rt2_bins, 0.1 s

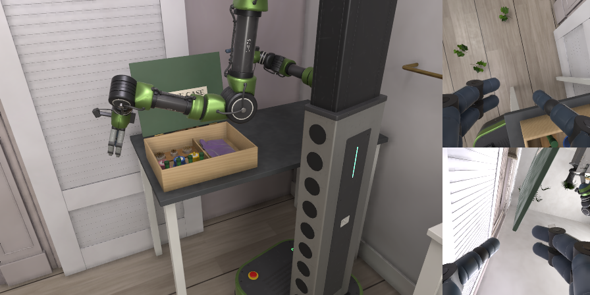R 544 -64 390, 24 96 17, -91 28 -32, 39, tips 0 -29 146, 12 27 147, -12 27 147. L 320 588 224, 18 26 -95, 87 -49 4, 40, tips 0 29 146, 12 -28 147, -12 -28 147. Base. Camera -675 858 715, 73 -51 -46, -59 -81 -4

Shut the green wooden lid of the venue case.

0 128 132 128 129 131 130 190 128 125 128 128 130 128 128 130 128 128 128 128 128 128 128 175 128 128 128 128 128 128 128 128 128 128 128 128
